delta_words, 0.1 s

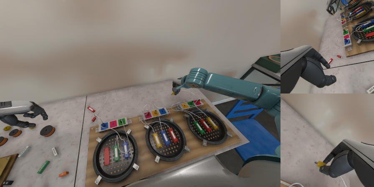R 226 444 414, 9 100 1, -10 0 99, 1, tips 16 35 124, 16 58 126, 7 45 65. L -413 356 170, 0 100 0, -69 0 -72, 14, tips 15 -26 124, 15 -67 126, 6 -44 74. Base. Head -16 48. Camera 525, 0 74 67, 100 0 0

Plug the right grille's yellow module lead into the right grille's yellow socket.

R right 6 up 14 near 5 tipaway 1 ccw 3 tipright 9 close 1t501508497i502492497m500500500 L right 0 close 1t500500499i501500499m500500500 E501500
